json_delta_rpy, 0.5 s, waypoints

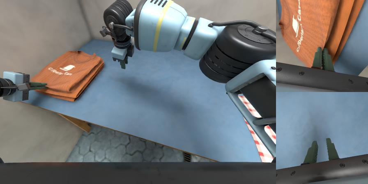R 621 68 928, 27 6 -96, 93 -29 24, 24. L 536 483 860, 71 -8 -70, -68 21 -70, 4. Base. Head 0 52. Camera 219 0 1207, 62 0 -78, 0 -100 0

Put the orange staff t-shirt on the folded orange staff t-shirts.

{"right": {"position": {"x": 0.1, "y": 0.0, "z": -0.3}}, "left": {"position": {"x": -21.3, "y": -12.3, "z": 0.2}, "rotation": {"roll": 0.0, "pitch": 0.2, "yaw": 2.9}, "grip": 0.05}, "base": {"forward": 0.1, "left": 0.0, "turn_left": 0.0}, "head": {"pan": -0.1, "tilt": -0.1}}
